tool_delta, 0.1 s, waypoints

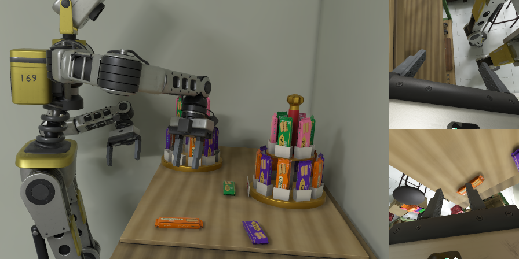R -10 313 1052, -11 94 -32, 87 -6 -48, 46. L -247 434 1479, 7 78 -62, -89 32 31, 110. Base. Camera 1292, 1 20 98, 100 -4 0

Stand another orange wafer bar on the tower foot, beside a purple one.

R487511515509498517500 L501500500 B500500500
